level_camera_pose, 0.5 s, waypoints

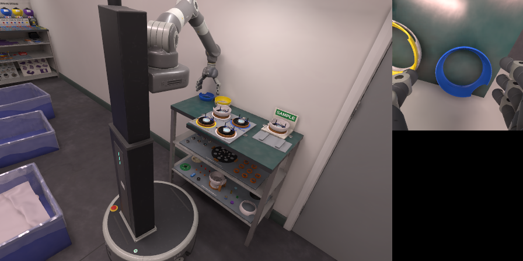R 145 592 1543, 0 100 -1, -90 0 43, 130, tips 0 -78 176, 30 75 178, 0 76 178, -30 75 178. Base. Camera 674, 5 53 85, 100 -9 0
R536648636500600499410500543130t500500500i500500500m500500500r500500500 B500500500

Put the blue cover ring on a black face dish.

R534650641500600500410500543130m500499500
